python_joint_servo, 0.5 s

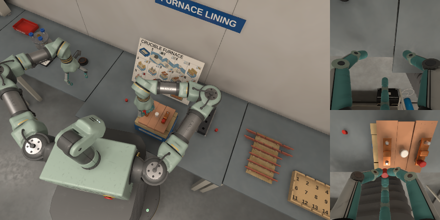R joints 97 30 -89 128 -117 109 17, 365 -93 992, 0 0 -100, -70 -72 0, 12, tips 0 -15 146, 13 7 146, -11 7 146. L joints 101 53 -108 91 -113 97 -67, 524 357 941, 0 0 -100, 29 -96 0, 90, tips 0 54 147, 46 -27 147, -46 -27 147. Torso joints 359. Base. Camera -88 -235 1953, 45 4 -89, 19 -98 6
right.servo_j([1.697, 0.527, -1.546, 2.233, -2.051, 1.909, 0.292])
right.gripper.move(0.012)
right.move_thumb(0.000, -0.015, 0.146)
right.move_index(0.013, 0.007, 0.146)
right.move_middle(-0.011, 0.007, 0.146)
left.servo_j([1.770, 0.929, -1.892, 1.581, -1.969, 1.687, -1.164])
left.gripper.move(0.090)
left.move_thumb(0.000, 0.054, 0.147)
left.move_index(0.046, -0.027, 0.147)
left.move_middle(-0.046, -0.027, 0.147)
torso.move(0.359)
base.move(0.000, 0.000, 0.000)

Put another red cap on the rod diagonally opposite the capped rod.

right.servo_j([1.698, 0.533, -1.547, 2.234, -2.050, 1.908, 0.287])
right.gripper.move(0.000)
right.move_thumb(0.001, -0.001, 0.139)
right.move_index(-0.005, -0.006, 0.134)
right.move_middle(0.003, -0.002, 0.137)
left.gripper.move(0.091)
